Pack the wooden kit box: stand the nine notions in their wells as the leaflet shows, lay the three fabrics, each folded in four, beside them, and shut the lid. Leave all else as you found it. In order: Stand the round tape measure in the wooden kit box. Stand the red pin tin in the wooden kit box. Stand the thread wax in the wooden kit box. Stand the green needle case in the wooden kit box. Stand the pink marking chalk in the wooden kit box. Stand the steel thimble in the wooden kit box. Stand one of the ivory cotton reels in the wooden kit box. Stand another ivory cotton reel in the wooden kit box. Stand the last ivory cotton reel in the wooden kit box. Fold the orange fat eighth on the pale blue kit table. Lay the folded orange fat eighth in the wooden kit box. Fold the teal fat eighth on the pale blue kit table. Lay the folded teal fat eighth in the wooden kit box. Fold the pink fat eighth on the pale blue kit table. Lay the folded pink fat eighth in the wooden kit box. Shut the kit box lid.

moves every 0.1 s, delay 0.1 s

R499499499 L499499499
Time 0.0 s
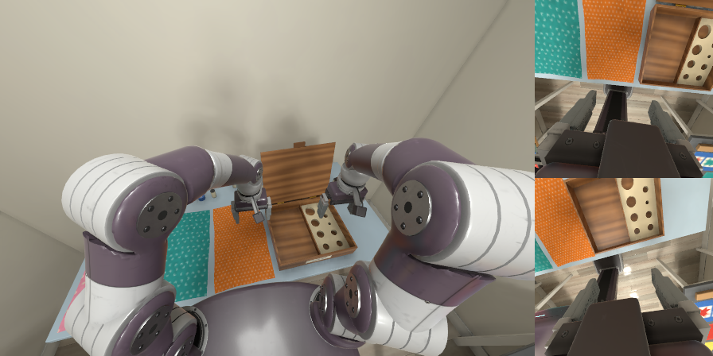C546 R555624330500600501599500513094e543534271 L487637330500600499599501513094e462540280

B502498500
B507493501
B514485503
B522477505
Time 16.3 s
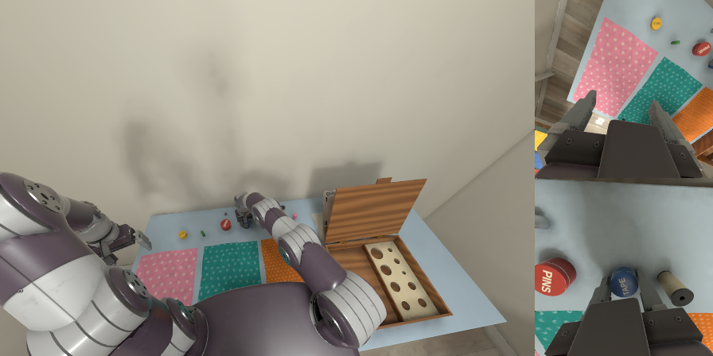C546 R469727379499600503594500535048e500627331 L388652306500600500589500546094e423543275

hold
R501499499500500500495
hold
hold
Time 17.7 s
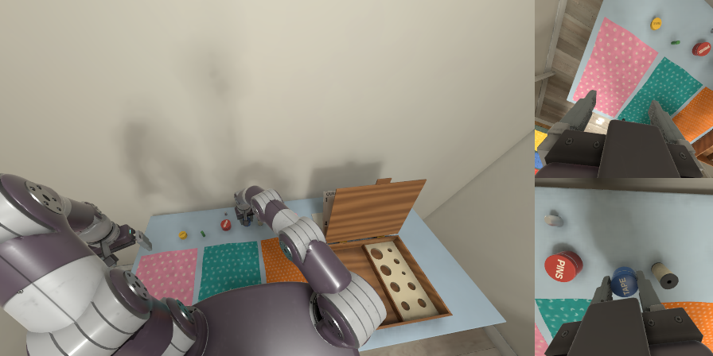C546 R472712376498600504594500534044e501607331 L388653306500600500589500546094e423544275

R541477471499503499500
R546486469499504499500
R546492469499504500500
R547494468499504500500
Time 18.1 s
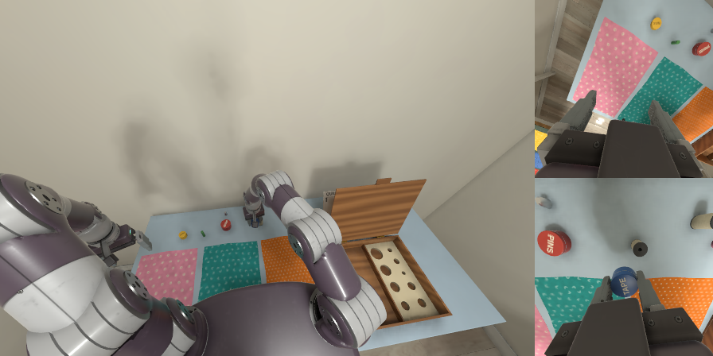C546 R487706366499600504595500530044e508590329 L388653306500600500589500546094e423544275

R547494468499504499500
R546493468499504499500
R546494468500504499500
R547494468500503500500
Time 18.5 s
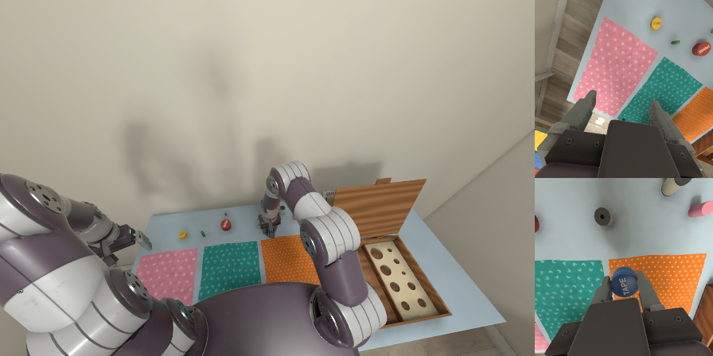C546 R508703352499600504597500524044e518581327 L388653306500600500589500546094e423544275

R547494469499503500500
R548494471499504499500e532489495
R549495472499504499500e535492490 Le502501499
R549496474499504500500e538495485 Le501499500
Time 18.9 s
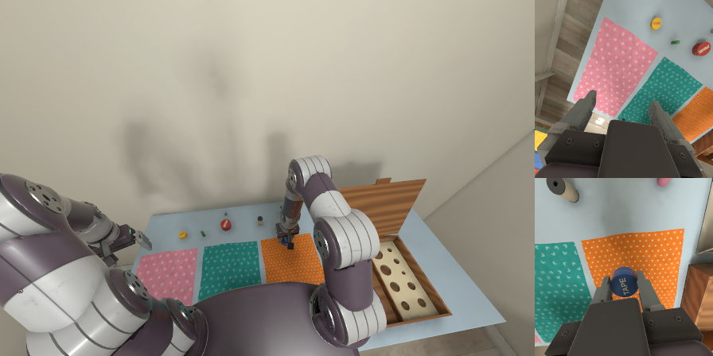C546 R528701340499600504598500520044e531575325 L388652306500600500589500546094e423544275

R550495476499504500500e541496477 Le499498501
R551496477499504500500e542498470 Le499499501
R551496479500504500500e542499468 Le500499501
R552496481e540500470 Le500499501
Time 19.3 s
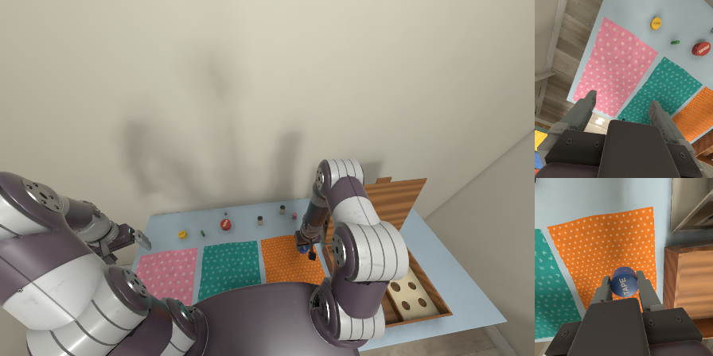C546 R545699332500600503599499515044e547574316 L388652306500600500589500546094e423543275

R553497483500501501500e539501473 Le500499501
R554498484e538501478 Le500499500
R554499485e537501486 Le500499500
R555500486e535502490 Le500499500
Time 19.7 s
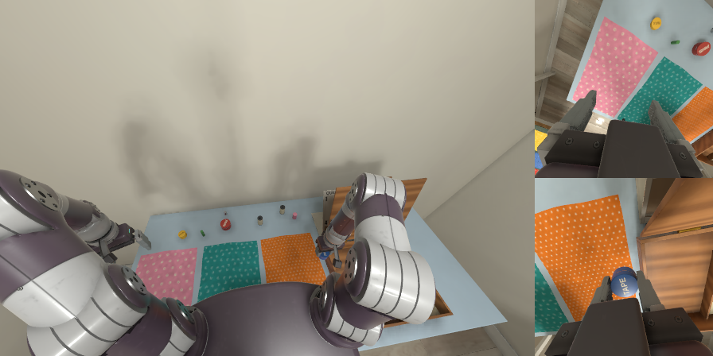C546 R570698325498600504599501514044e562575305 L388651306500600500589500546094e422543276

R555500488
R555500490
R555501492
R556501494
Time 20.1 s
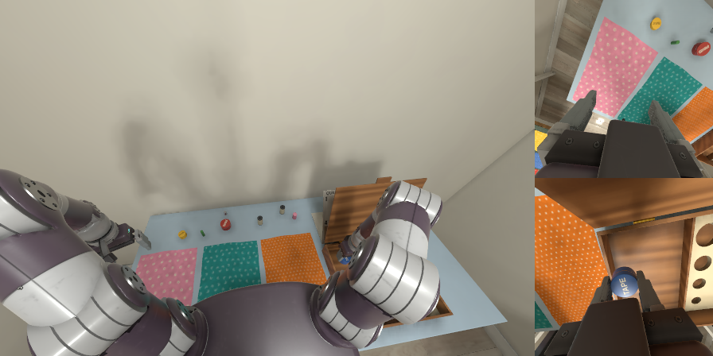C546 R592698321499600504599501514044e575577300 L388651306500600500589500546094e422542275

R555501495
R555500495
R556500495
R556501496
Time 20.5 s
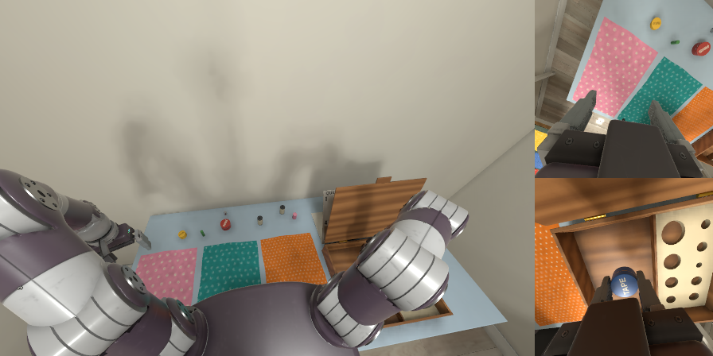C546 R612698319499600503599501514044e587581297 L388651306500600500589500546094e422542275

R554504496
R550510496
R542517496
R528525497
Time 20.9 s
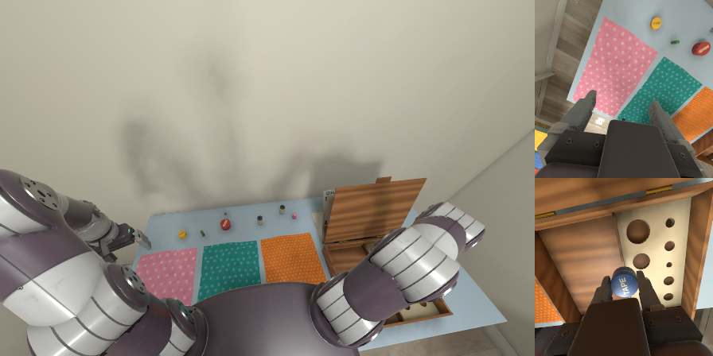C546 R635703318499600503599501514044e598591295 L388651306500600500589500546094e422542276

R514529498
R505530499
R501526499
R500520499
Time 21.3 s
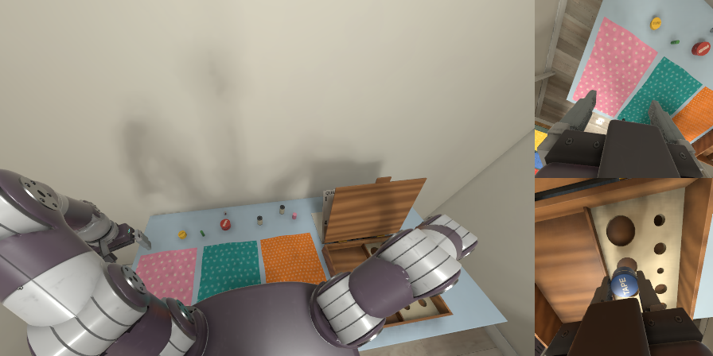C546 R638714317499600503599500514044e602602296 L388651306500600500589500546094e422542275

R499513499
R499506500
hold
hold
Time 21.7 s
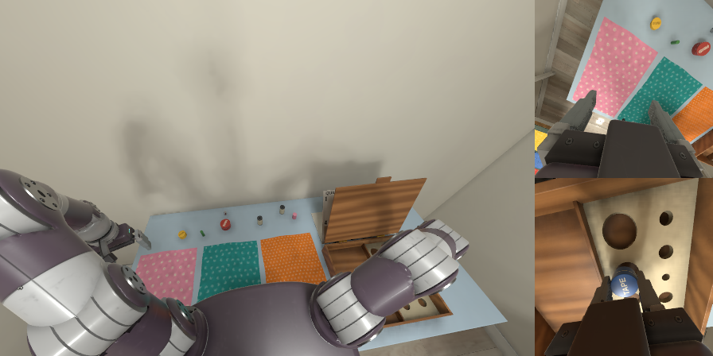C546 R639719317500600503599500514044e602605297 L388651306500600500589500546094e422542275

hold
hold
hold
R499499499
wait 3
R501500500
R503502501
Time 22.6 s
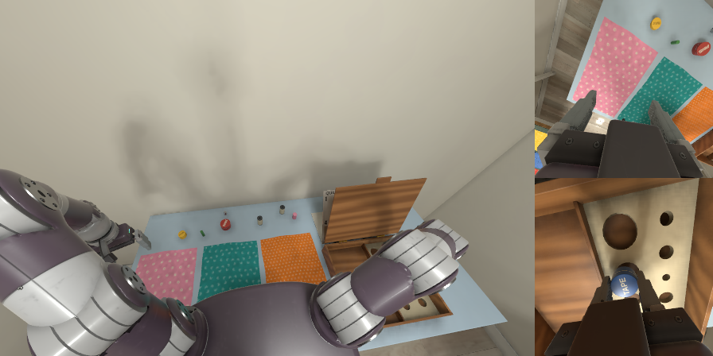C546 R639719317500600503599500514044e603606297 L388651306500600500589500546094e422542275

R504503501
R503503501
hold
R500500500
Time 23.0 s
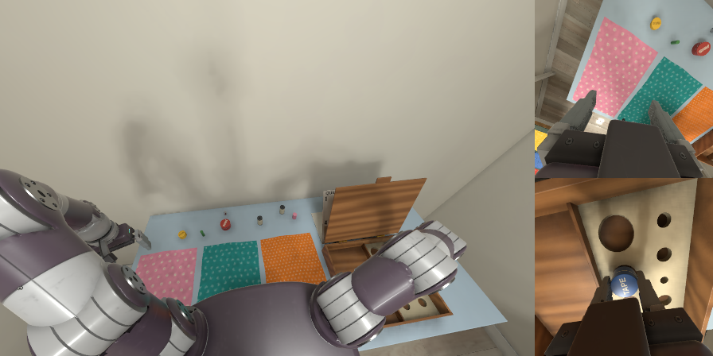C546 R640720318500600503599500514044e603608297 L388651306500600500589500546094e422542275

hold
R499499499
hold
R499502499
R499504499
R500506499
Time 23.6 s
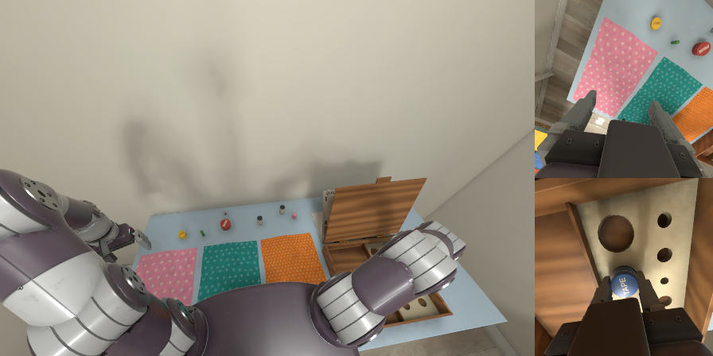C546 R640722318500600503599500514044e603609297 L388651306500600500589500546094e422542275

R500505500
R500506500
R499505499
hold
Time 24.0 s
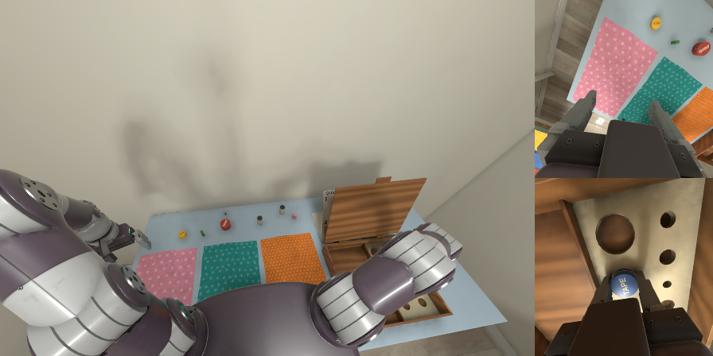C546 R640724318500600503599500514044e604611297 L388651306500600500589500546094e422542275

hold
R500499500500500501511
hold
hold
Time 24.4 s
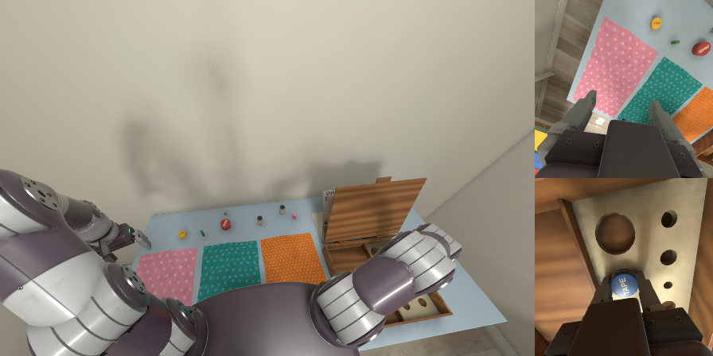C546 R640724318499600503599501514055e604612297 L388651306500600500589500546094e422542275

hold
R499498499
R499489499
R499478499
R500465500
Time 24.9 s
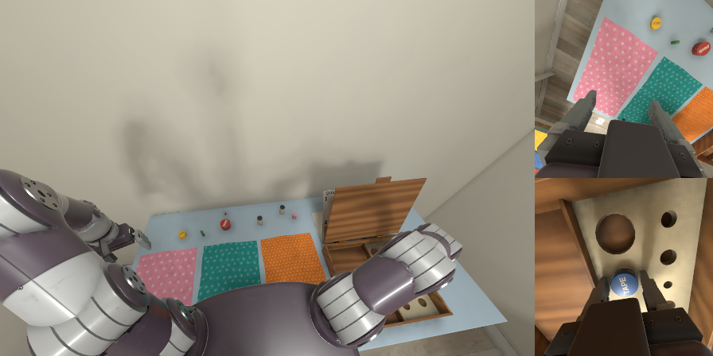C546 R640720318499600503599500514055e603608297 L388651306500600500589500546094e422542275

R498458500
R490457500
R479461500500499500500
R464473501501497501500
